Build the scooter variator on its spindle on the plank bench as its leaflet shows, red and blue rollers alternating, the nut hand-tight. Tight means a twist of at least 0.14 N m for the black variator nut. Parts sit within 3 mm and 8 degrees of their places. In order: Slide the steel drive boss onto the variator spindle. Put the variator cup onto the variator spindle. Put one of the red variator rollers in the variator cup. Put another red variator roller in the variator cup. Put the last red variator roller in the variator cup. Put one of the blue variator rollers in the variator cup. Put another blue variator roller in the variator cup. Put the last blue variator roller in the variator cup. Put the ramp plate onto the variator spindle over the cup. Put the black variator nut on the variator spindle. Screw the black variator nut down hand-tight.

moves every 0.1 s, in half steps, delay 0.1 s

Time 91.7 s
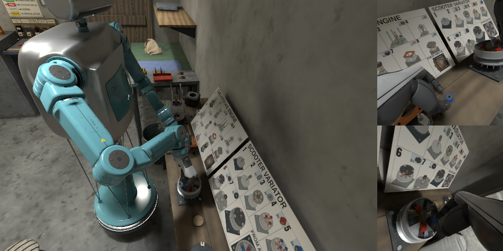C541 R508682362487599490562500421002t516535624i516559626m507545563e455615332 L503698419498591459400499504015t515475625i515432626m506457574e443648503

hold
hold
R499500498
hold
hold
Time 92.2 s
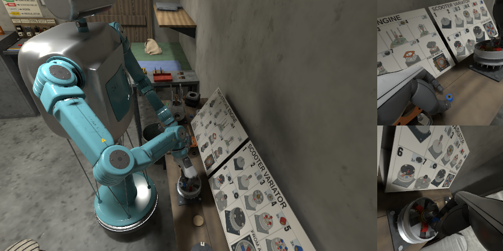C541 R508683362487599490562500421002t516535624i516559626m507545563e455615332 L503698419498591459400499504015t515475625i515432626m506457574e443648503

hold
R500504500 L503506497
R500508500 L505514496
R500510500 L508522492499500498500
R500510500 L507528491
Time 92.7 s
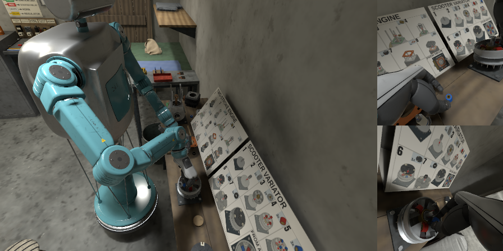C541 R508684362487599490562500421002t516535624i516559626m507545563e455616332 L504700418498591459400499504015t515475625i515432626m506457574e443648502

R500508500 L504526490
R500508500 L500522489
L500518494
L500512494
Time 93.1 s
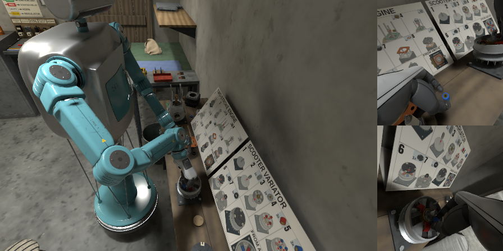C541 R508686362487599490562500421002t516535624i516559626m507545563e455616333 L505705416498591459400500504015t515475625i515432626m506457574e443648498

L501506497
Rt500511496i502489496
hold
hold
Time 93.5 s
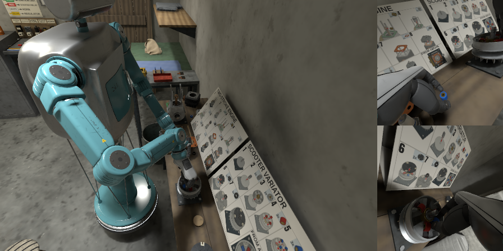C541 R508686362487599490562500421002t516535624i516559626m507545563e455616333 L505706416498591459400500504015t515475625i515432626m506457574e443648498

Rt501505499i501494499 Lt500494500i500505500
Rt501500500i499500500
Rt501499500i500501500 Lt500494500i500505500
Rt500499500i499502500 Lt500494500i500506500
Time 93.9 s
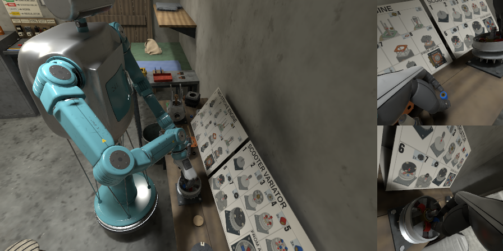C541 R508686362487599490562500421004t516533625i515560626m507545563e455616333 L505706416498591459400500504008t515470625i516436626m506457574e443648498

Rt500498500i500502500 Lt500494500i500506500
Rt500498500i500503500 Lt499494500i500506500
Rt500496500i500504500 Lt500496498i501504498
Rt500497500 Lt500492497i501507497m500500498
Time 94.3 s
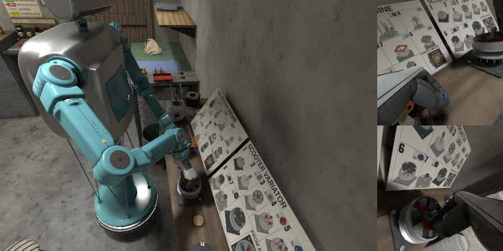C541 R508686362487599490562500421007t516532625i516562626m507545563e455616333 L505706416498591459400500504005t515468626i515439626m506457574e443648498

Lt501488496i502511496m500500497
R500500500 Lt500491497i501507498
Lt500495499i501504499m500500497
Rt501499500i499501500 Lm500500497
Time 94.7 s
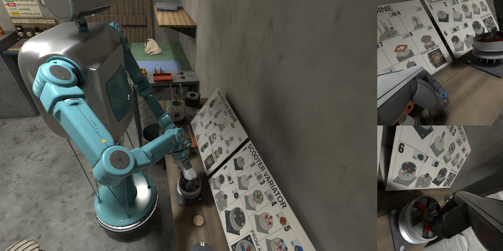C541 R508686362487599490562500421010t516530624i515564626m507545563e454616332 L505706416498591459400500504004t516467625i516439625m506457571e443648498

Ri499500500 Lm500500497
Lm500500497
hold
hold
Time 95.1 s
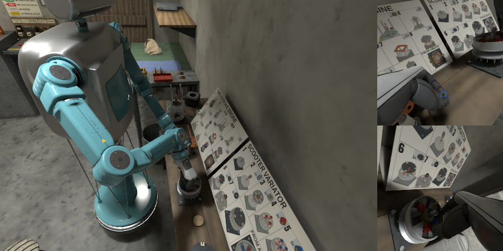C541 R508686362487599490562500421010t516530624i515565626m507545563e454616332 L505706416498591459400500504005t515467625i516439626m506456568e443648498

R501494502 L500494500
R501484502 L500482500497498499500
R504468505503500501500 L500462500492498497500
R505452507507500501500t499501500m500500502 L501444502486496493500e494502526
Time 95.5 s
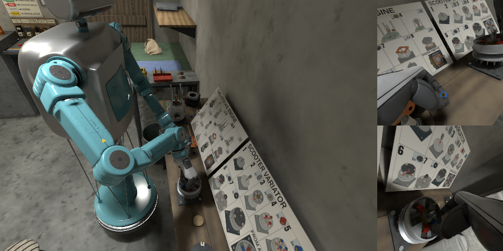C541 R508682363487599490562501422011t517529624i515565626m507545563e455615332 L505702416500590457400501503005t515468625i516439626m506456567e442649499

R506438515517500504500i500499499m500498506 L501428508480494489500
R506430526526500506500m500499504 L503420518474492485500t501494498i500506498
R507434538531502507500m500499507 L505420533473490483500t501493498i500507498m500499499
R508444551534502508500e510480498 L506422545473490481500t501492498i501508498m500499498
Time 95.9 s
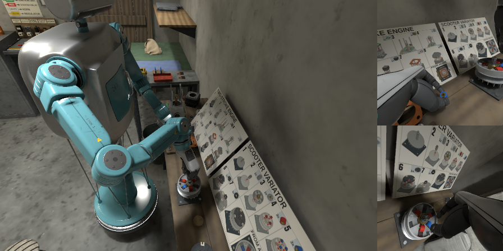C541 R509669368484598507561515422009t516530624i515564625m507543568e455610329 L506686419511582443401511497005t515467625i515439625m506456567e437650508

R508458566534502510500m499500505e516488508 L507432558474490480500t501491497m500500497
R507470579536500509500 L509440563476490480500t501490497i501510497m500500497
R506480588536502509500m500500502 L507454564481490480500t501489497i501511497
R506488593534502510500m500500502 L506464560485490480500e453496539
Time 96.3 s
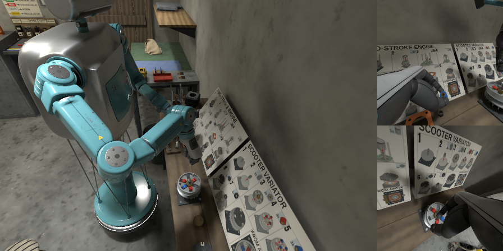C541 R511661387477591534558541430008t516530624i515564625m506543573e459610332 L508672432528567432404525486004t515467624i515439626m507456564e428650519

R508498596534502510500 L504478550487490479500m500499499
R506504597534502510500 L502488540490490480500
R505510595534504510500 L497498525493492483500
R504512594534504510500 L497502514496494486500t501491498i501509497
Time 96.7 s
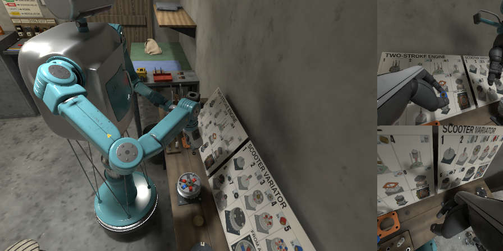C541 R512662409471578555553561441008t516530624i515564625m506543574e462615341 L508669440540559430409536478005t515467624i515439626m507455563e417650521

R505514589534504510500e508524540 L498504505t501492498i501508497
R506514582534504510500 Lt501495499i501505499m500500501
R503516570532504508500 Li501504499m500501502
R502516558530506509500 Lm500501503
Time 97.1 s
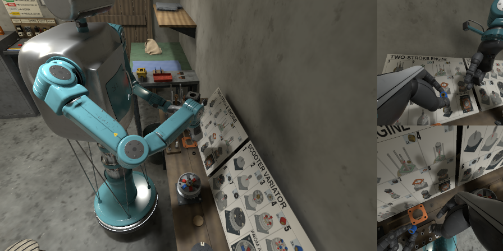C541 R512664424468563571548575454008t516530624i515564625m506543574e463620350 L508669440542558430410538477005t516467625i516438626m507455564e414651519

R502510540525504507500
R499508524517502504500
R500504511
R500502504503502501500
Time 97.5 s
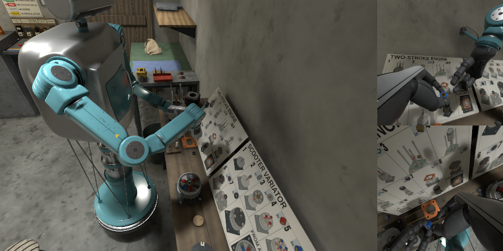C541 R512665430467552579544582464008t516530624i515564625m506543574e462623352 L508669440542558430410538477005t516467625i516438626m507456566e414651519

hold
hold
hold
R500502504t500495500i500504500
R496506510
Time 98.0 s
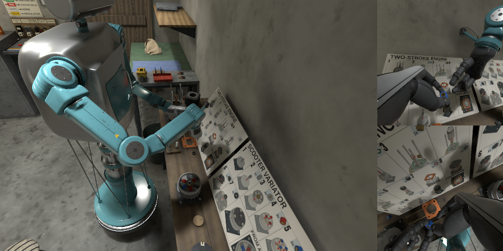C541 R512666431468552579543582463011t515528624i515565625m506543574e462623353 L508669440542558430410538477005t516467625i516438626m507456566e414651519

R492510518
R491512521
R493512520
R494510516
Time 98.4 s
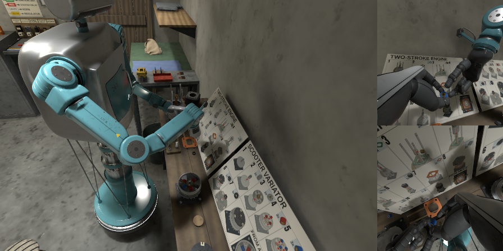C541 R511668435468552579543582464015t515525624i515568625m506543574e462625355 L508669440542558430410538477005t516467625i516438626m507456566e414651519

R496508510
R497504508
hold
hold
